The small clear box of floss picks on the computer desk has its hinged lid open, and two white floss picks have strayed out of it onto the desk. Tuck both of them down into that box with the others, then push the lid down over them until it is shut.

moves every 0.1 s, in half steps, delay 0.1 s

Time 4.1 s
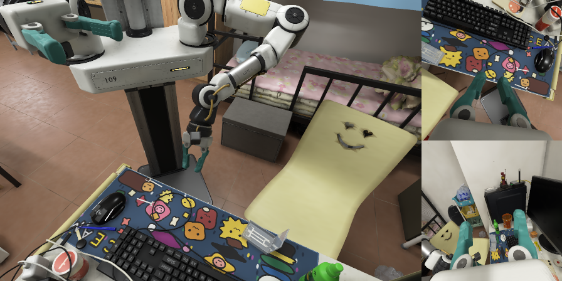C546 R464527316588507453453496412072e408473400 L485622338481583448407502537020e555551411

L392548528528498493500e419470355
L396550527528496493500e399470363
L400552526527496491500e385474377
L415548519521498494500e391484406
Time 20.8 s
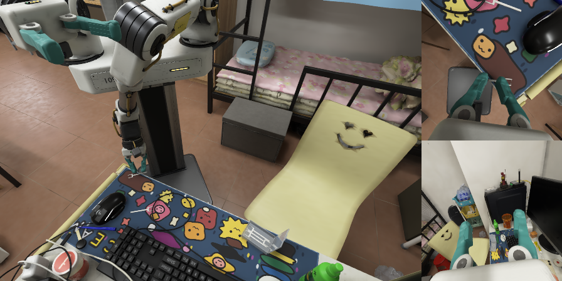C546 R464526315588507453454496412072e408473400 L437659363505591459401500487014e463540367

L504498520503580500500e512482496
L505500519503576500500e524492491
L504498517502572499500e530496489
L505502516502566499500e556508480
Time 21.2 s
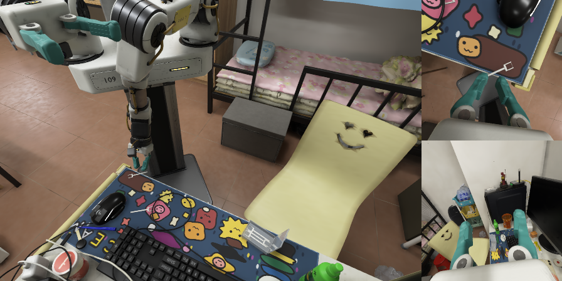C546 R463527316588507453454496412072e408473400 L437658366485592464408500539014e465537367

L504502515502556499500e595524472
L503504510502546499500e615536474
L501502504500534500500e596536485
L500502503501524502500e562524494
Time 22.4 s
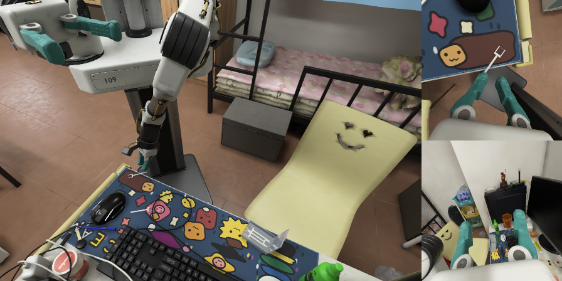C546 R464527315588507453454496412072e408473400 L438660368471593475434500575014e487543362

L508508494500458500500
L507506492499458498500e507524502
L506506495499462498500
L505506496500470500500
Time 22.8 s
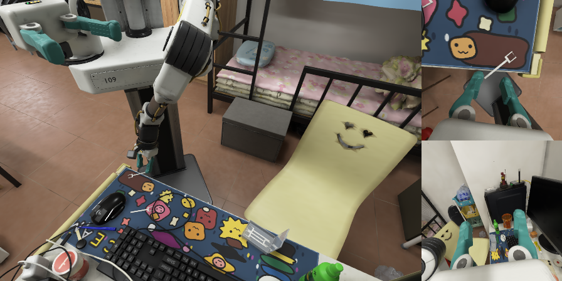C546 R464526315588507453454496412072e408473400 L439661367480593468416500554029e488547362

L504506499500478500500e488508502
L503510500
L502512499e476502502
L502516499
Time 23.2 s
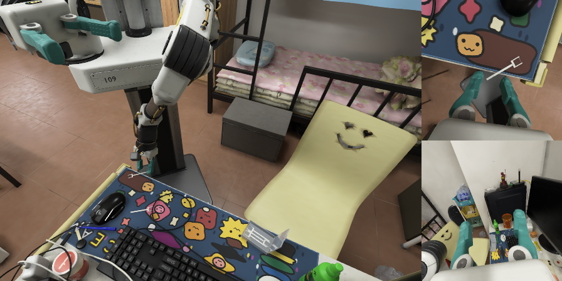C546 R464527315588507453454496412072e408473400 L440663366484593466410500543029e487550362

L500514500
L501510502
hold
hold
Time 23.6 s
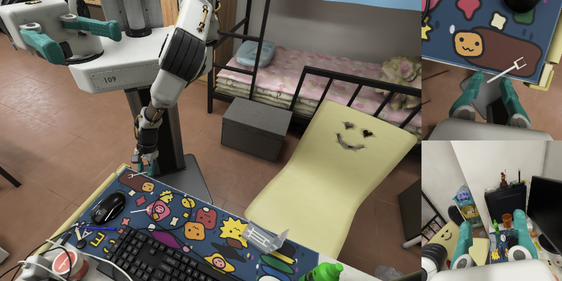C546 R464527315588507453454496412072e408473400 L440666366484593466410500543029e485551363

hold
L500498503500500500471
hold
hold
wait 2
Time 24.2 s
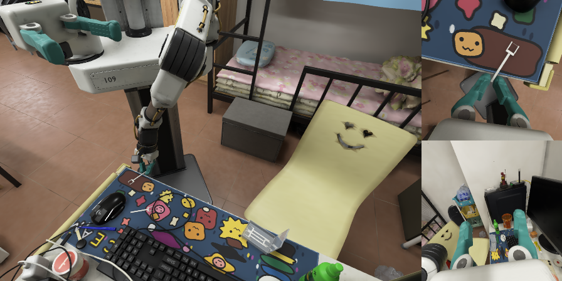C546 R464527315588507453454496412072e408473400 L440666366484593466410500543003e485551363

hold
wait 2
L503500507
L506498513
L508498517
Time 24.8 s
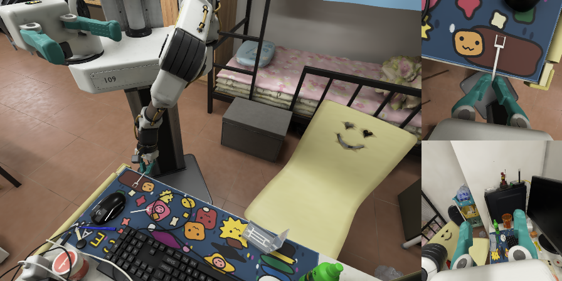C546 R464527315588507453454496412072e408473400 L440666366484593466410500543002e485551363

L507498515
hold
L502500506
hold
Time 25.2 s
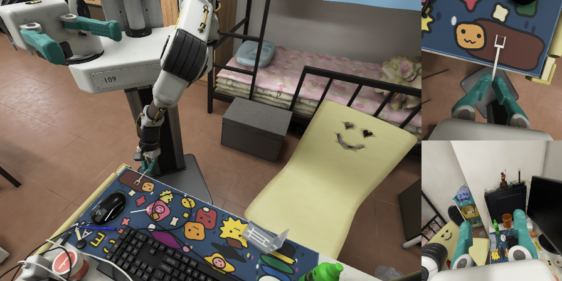C546 R464527316588507453454496412072e408473400 L441666368484593466410500543002e486552363

hold
hold
L500498503500500500510
L498498501500500500508
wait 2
L501498502
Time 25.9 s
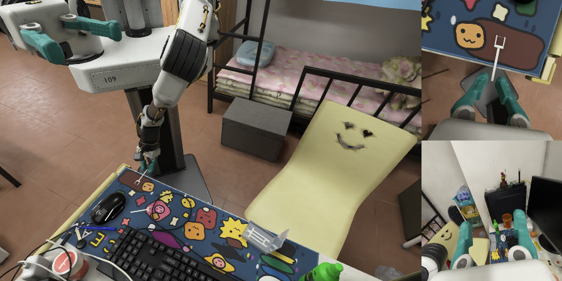C546 R464527315588507453454496412072e408473400 L441666368484593466410500543014e485552363

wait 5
L499498498
L497498493
L493498488
L493500488
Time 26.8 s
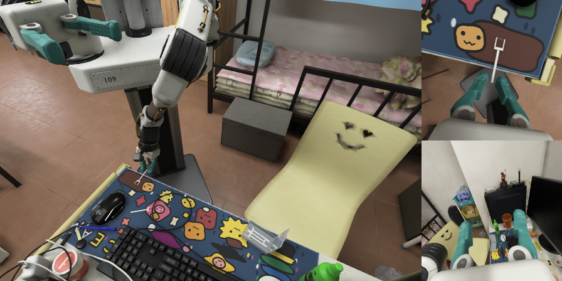C546 R464527315588507453454496412072e408473400 L441666367484593466410500543014e485551363

L495500491
hold
hold
hold
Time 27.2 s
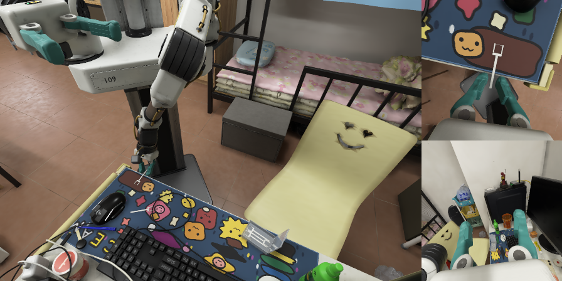C546 R464527315588507453454496412072e408473400 L440666366484593467410500543014e485551363

L500498503500500500486
hold
hold
L501498502
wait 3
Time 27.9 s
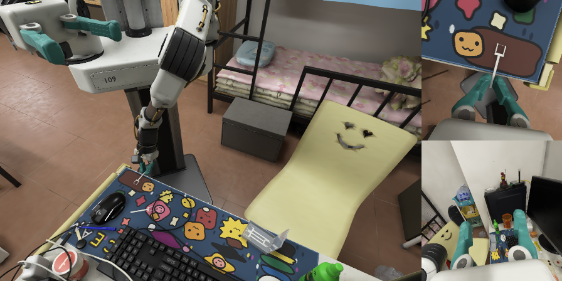C546 R464527315588507453454496412072e408473400 L440666366484593467410500543002e485551363

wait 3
L501478502
L504456499500498500500
L521442488500490500500
L544444475500478500500
L573458459500464500500
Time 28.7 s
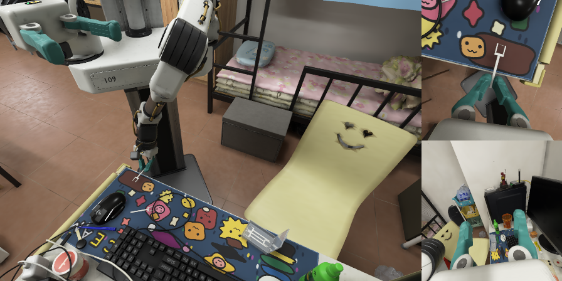C546 R464527315588507453454496412072e408473400 L441659365485593466409500542002e486545362

L592476446500456500500e572470503
L605490439500450500500e575478506
L609494438500450500500e570480510
L609496438502450499500e561482512
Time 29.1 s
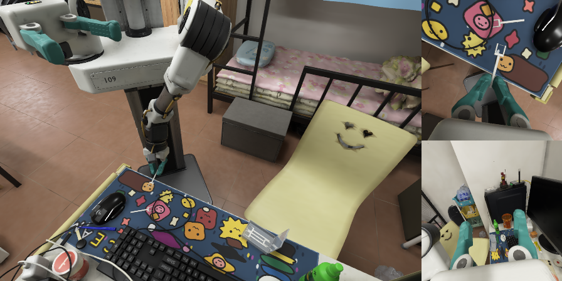C546 R464527315588507453454496412072e408473400 L457654355494593464401500516002e499538362

L607496439502450499500
L607494439502450499500
L607494439500450500500
L606494440500450500500
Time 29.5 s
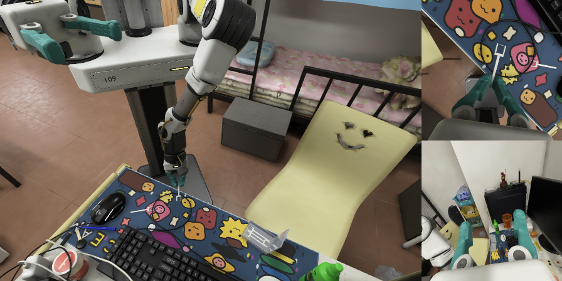C546 R464527316588507453454496412072e408472400 L477653343506593465401500484002e509535364

L605494439500450500500
L605494439500450500500
L604494441500450500500e515502506
L601492444500452500500e515504506
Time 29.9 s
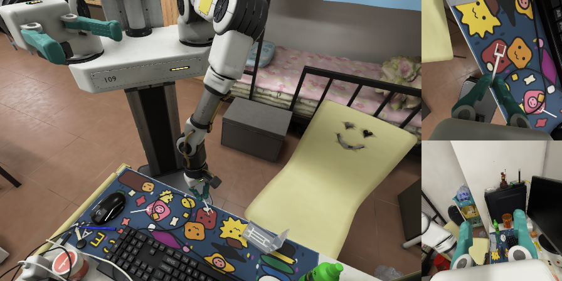C546 R464527316588507453454496412072e408472400 L497653331517594469412500452002e514532366

L597494445500454500500e518514506
L585494452500460500500
L568500460502466499500
L556500468500478500500
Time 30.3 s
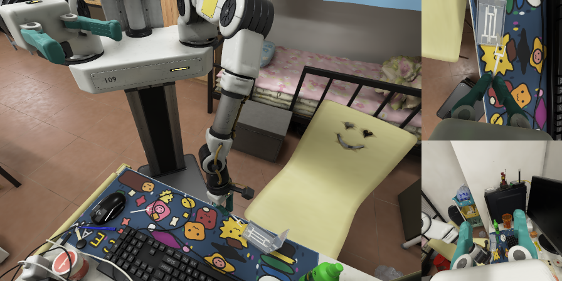C546 R464526316588507453454496412072e408473400 L516652320525594476430500428002e518534367

L547504472500488500500
L540504473
L532506476
L521504485
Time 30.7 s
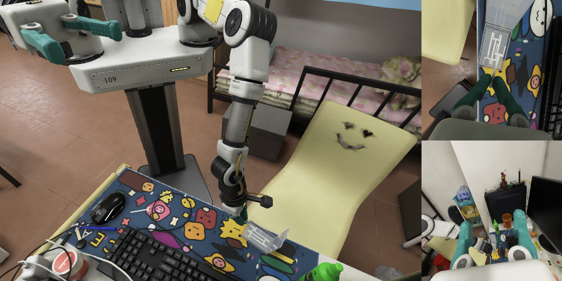C546 R464527316588507453454496412072e408473400 L525653313527594479438500421002e520539368

hold
hold
hold
hold
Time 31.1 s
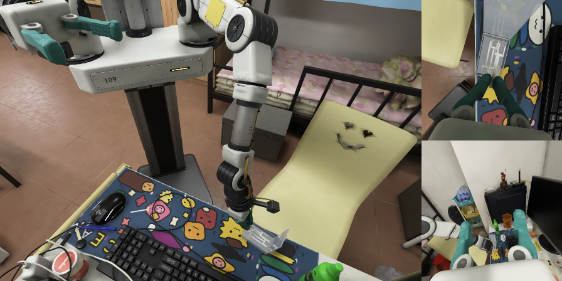C546 R464527316588507453454496412072e408473400 L528654311527594479438500421002e521541369

L498498501500498500500
L504502499501498502500
L514508499504498505500
L520516499505496506500
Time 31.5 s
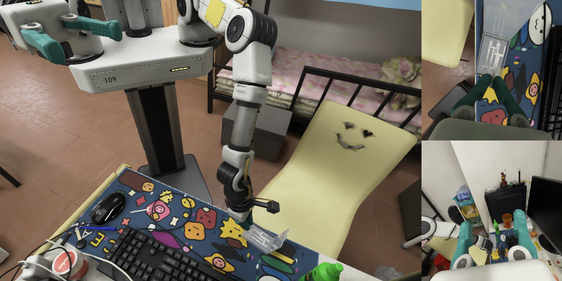C546 R464527316588507453454496412072e408473400 L528654311527594480439500421002e521542369

L516524500505494509500
L508530501505496509500
L503528500505498506500
L500522503503498503500
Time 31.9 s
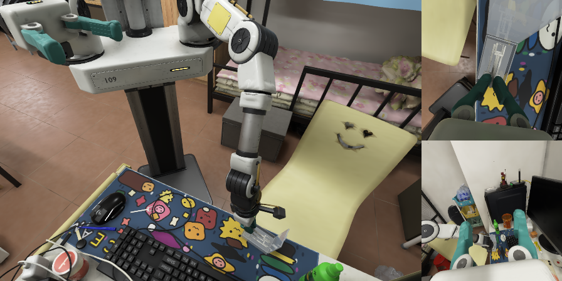C546 R464527316588507453454496412072e408473400 L531659311522596484441500419002e524549370

L497518503
L497512503
hold
hold
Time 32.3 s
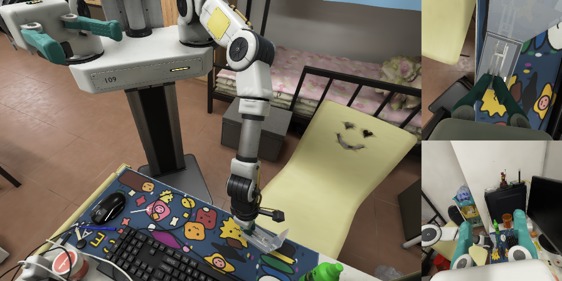C546 R464527316588507453454496412072e408473400 L531663311521597485442500419002e523553371

hold
L501498502500500500510
L501498502500500500504
hold
hold
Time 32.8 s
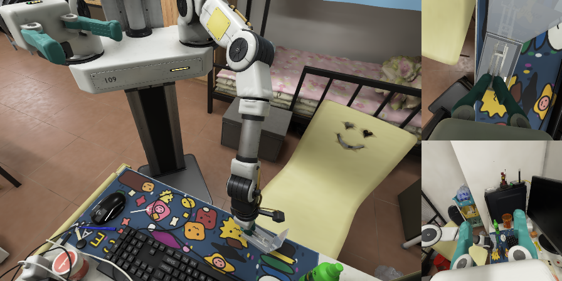C546 R464527316588507453454496412072e408473400 L531663311521597485442500419008e523554371

hold
hold
hold
hold
L498474501
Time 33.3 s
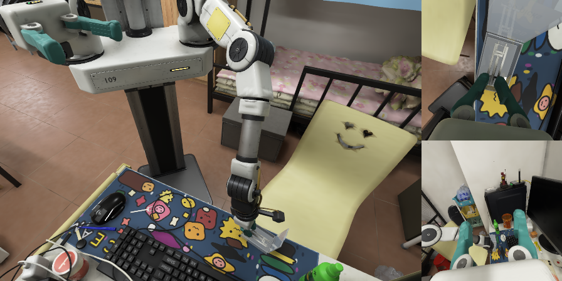C546 R464527316588507453454496412072e408473400 L531663311521597485442500419010e523554371

L494450502
L475428507499508498500e513422500
Re502502496 L447426514497516497500e499414496
L415440522496524495500e480422488
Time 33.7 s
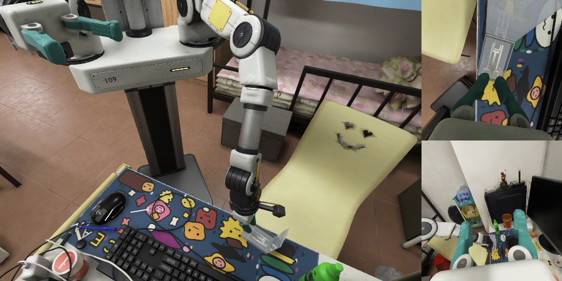C546 R464527316588507453454496412072e408473400 L529654311521596484440500420010e524546370

L393462527496528495500
L379482531496528495500
L376488531496528495500
L376490531496528495500
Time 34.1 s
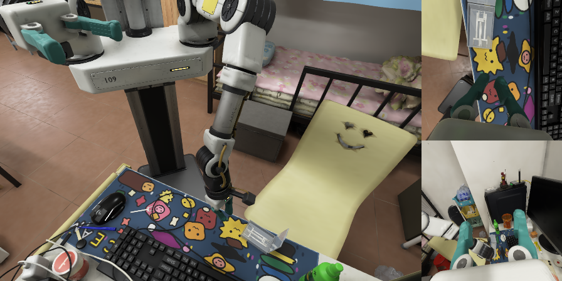C546 R464527316588507453454496412072e408473400 L509647316521595477427500432010e518532368

L379488531496528495500e446486484
L377488532495528497500
L377488532496528498500
L379490531496528498500
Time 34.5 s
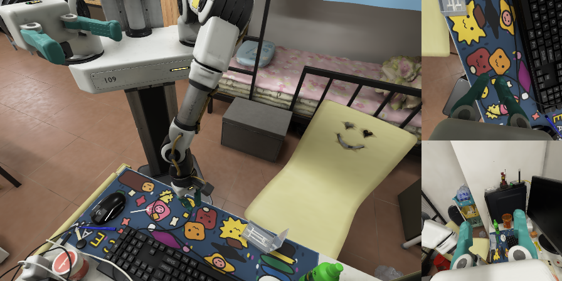C546 R464527316588507453454496412072e408473400 L486645322519594470416500446010e507528364

L379488531495528497500
L379488531493528498500e441502494
L377488532494528499500
L383492530494526499500e423500500
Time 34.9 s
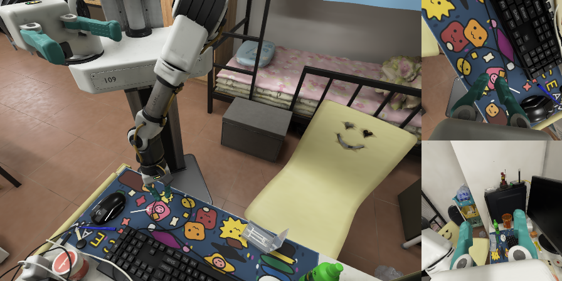C546 R464527315588507453454496412072e408473400 L463643328515592464407500463010e495528363

L395498526494524499500e420504503
L414514518494522499500
L438534509496518498500
L467548501
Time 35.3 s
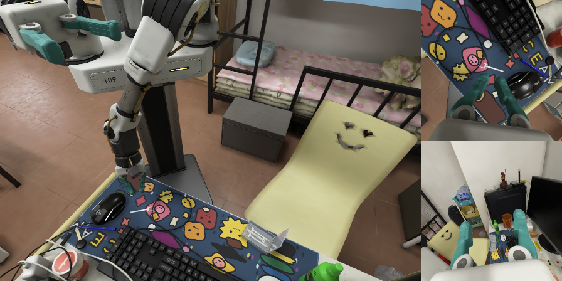C546 R463526316588507453454496412072e408473400 L444644333510591459403500478010e481529363

L489548496
L500530497
L502512499
hold
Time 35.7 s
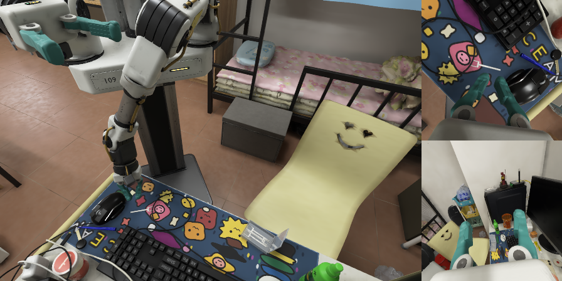C546 R464527315588507453454496412072e408473400 L441652332509591459402501480010e476537363

hold
hold
L504510486498500501510
L509522472
L510534464501502502500
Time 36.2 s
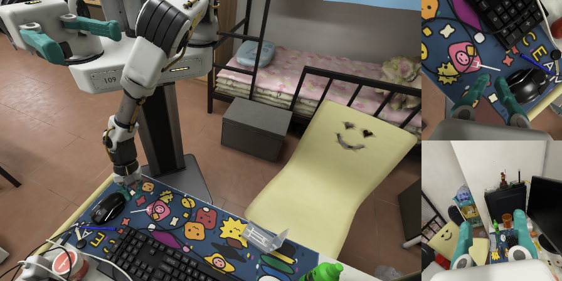C546 R464527316588507453454496412072e408473400 L441652331509590458402500480010e476538363

L508536465501502502500
L507534474
L505532483
L502524493
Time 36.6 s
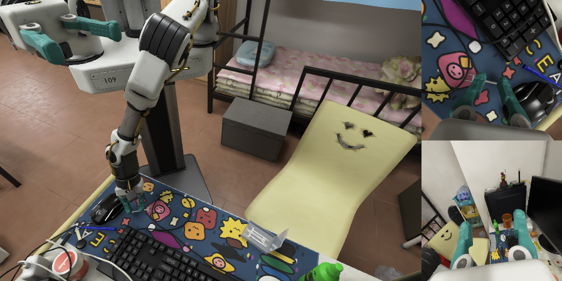C546 R464527315588507453454496412072e408473400 L443660324508591459402500481020e476545363

L502518499
L501508502
hold
hold
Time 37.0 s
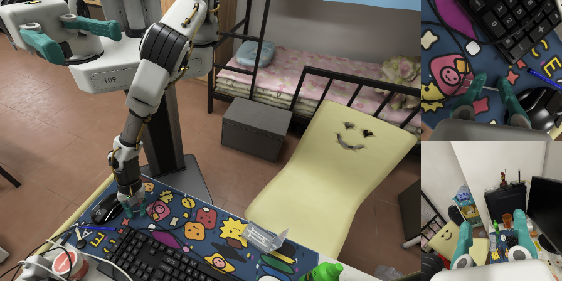C546 R464527316588507453454496412072e408473400 L443663323508591459402500481020e475549364

L498504507500502500500
L497506513500508500500
L495506519500520500500e507498499
L492506525501530502500e509494498
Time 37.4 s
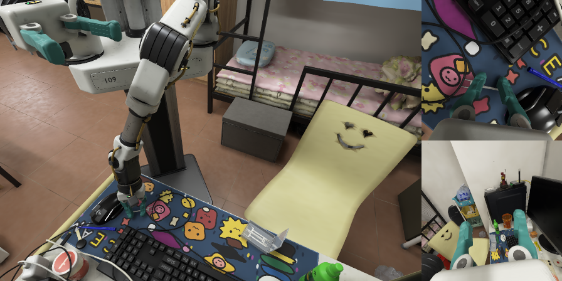C546 R464527315588507453454496412072e408473400 L443663323507590458401500484020e475549364

L493506529501536502500e513492497
L494506531503540500500e510494497
L495506532503540500500
L497506531503540500500
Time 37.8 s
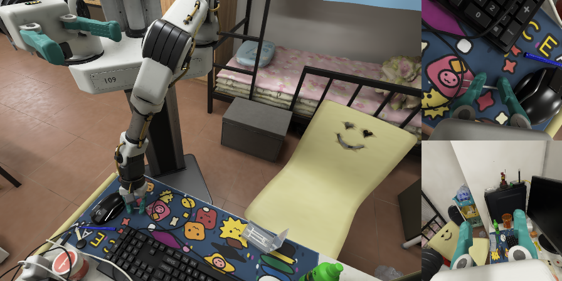C546 R463527315588507453454496412072e408473400 L442663326497590457400500508020e477547363

L498506530503540500500
L500506528503540500500
L501506530503540500500
L503506529503536500500
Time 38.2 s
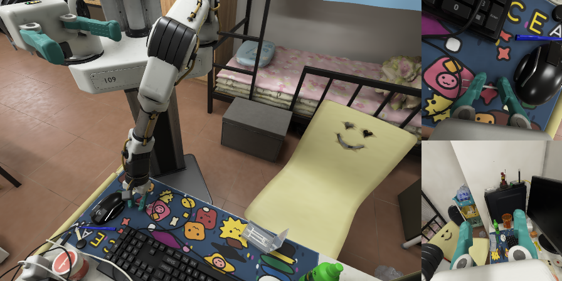C546 R463527316588507453454496412072e408473400 L441663330486590459405500533020e480546363

L504506527503530500500
L505506522503522500500
L504506517
L503506513503506500500
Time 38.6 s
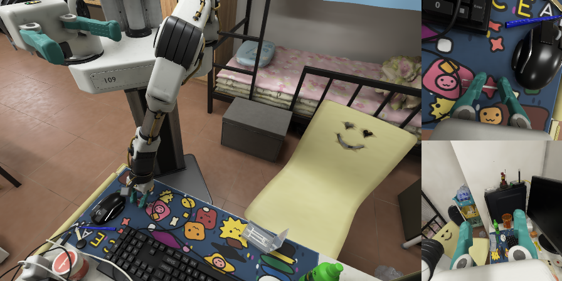C546 R463527316588507453454496412072e408473400 L441663333478590462413500549020e483545362

hold
hold
hold
L505506516502502499500
L509506524502508499500
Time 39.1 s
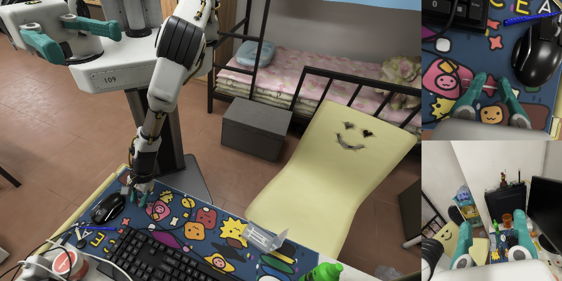C546 R464527315588507453454496412072e408473400 L441663334478590463414499551020e484545362

L514506533502520499500e533508499
L516508536504532499500e551514500
L518508542504540499500e558514502
Re498504501 L520506541502542499500e554512503
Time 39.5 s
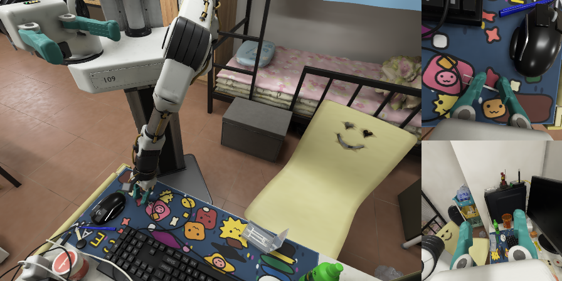C546 R463526315588507453454496412072e408472400 L442663337474590466420500560020e489546362

L519506536502538499500e551512505
L518506532502534499500e546512506
L517508527502526499500e536510507
L516506523502520499500e521506504
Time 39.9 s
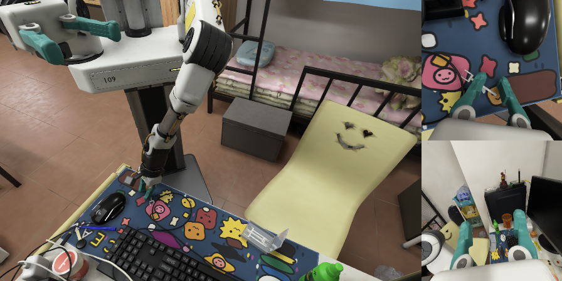C546 R463526315588507453454496412072e408473400 L445663342467590473437500577020e499547362

L514506517502512499500e513504503
hold
L506506508502502499500
hold
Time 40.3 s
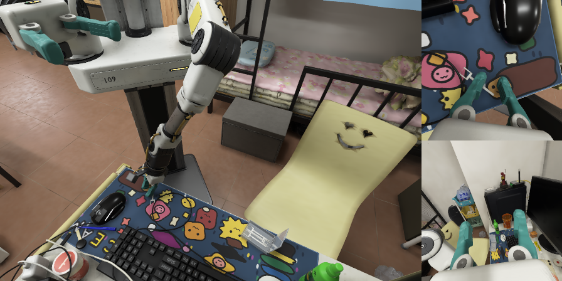C546 R463526316588507453454496412072e408473400 L446663344464590476444500583020e503548363

hold
hold
L504492505500496500490
L503478503500490500490e521490504
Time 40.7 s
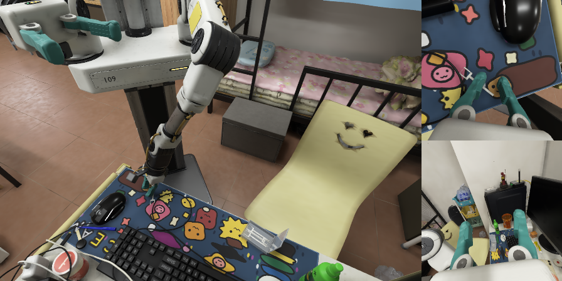C546 R464527315588507453454496412072e408473400 L446663345464590476444500583020e503548363

L502470499500474500480e531496506
L500474497500460500500e536508510
L503478497500444500500e532518510
L506478495500432500500e519518508
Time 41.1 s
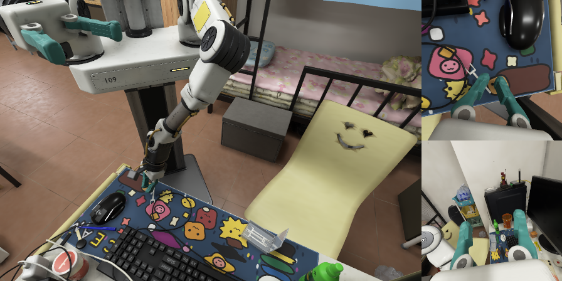C546 R464527316588507453454496412072e408473400 L447659344469590470430499571005e507547364

L512478493500424500500e505512503
L515480490500424500500e490504498
L517482492500430500500e475490492
L517484492500436500500e462480487
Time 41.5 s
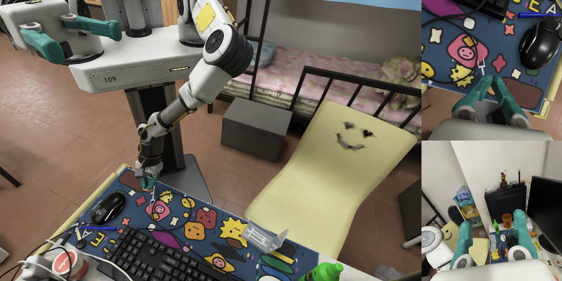C546 R464526315588507453454496412072e408473400 L449655343486591460405499530000e509550365

L512486493500446500500e459476487
L511490494499456498500e461480490
L507492497499466498500e469488494
L506494498500476500500e479492496
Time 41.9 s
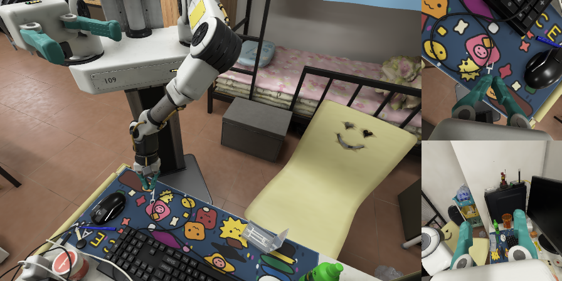C546 R464526316588507453454496412072e408473400 L452653341501590457400499496000e503546363

L503496500502486499500
hold
hold
hold
